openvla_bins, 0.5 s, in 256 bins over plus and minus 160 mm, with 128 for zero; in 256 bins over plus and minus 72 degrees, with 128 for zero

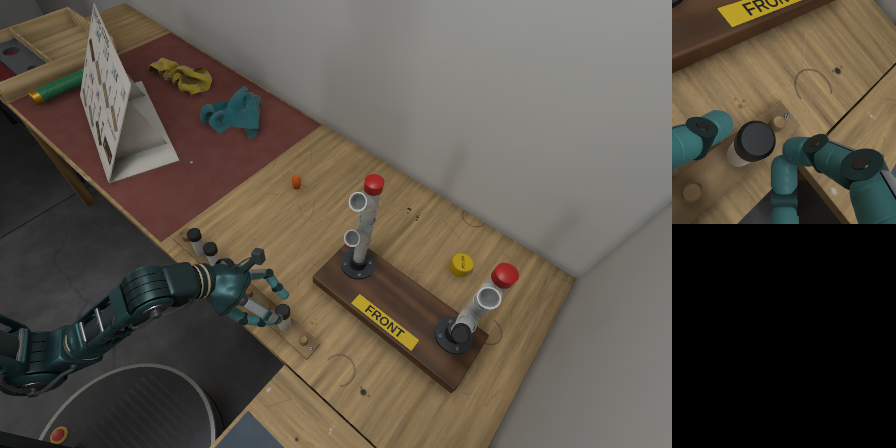R -121 180 760, 67 56 48, -24 78 -58, 26, tips 0 -48 152, 7 4 152, -7 4 152. Base. Camera 832, 6 -58 -81

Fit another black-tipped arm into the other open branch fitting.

132 144 154 128 128 128 41 128 128 128 128 128 128 128 128 128 128 128 128
